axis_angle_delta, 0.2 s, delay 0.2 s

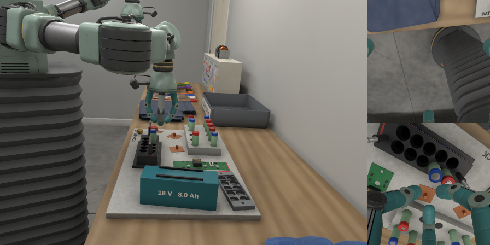R 395 -320 122, 0 0 -100, 41 91 0, 23, tips 0 -19 145, 17 10 146, -17 10 146. L 440 103 331, 0 0 -100, 0 -100 0, 142, tips 0 82 147, 71 -41 147, -71 -41 147. Base. Camera 60 -1074 379, 46 83 -30, 88 -47 6

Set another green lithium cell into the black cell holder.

right position: 8.6 -3.6 -0.2; rotation: -0.72 0.65 -0.24 0.1; gripper: 2.9; thumb: 0.0 -0.3 0.1; index: 0.3 0.2 0.1; middle: -0.2 0.1 0.1
left position: 0.1 0.0 0.0; rotation: -0.55 0.83 -0.06 0.1
base: 0.0 0.0 0.0
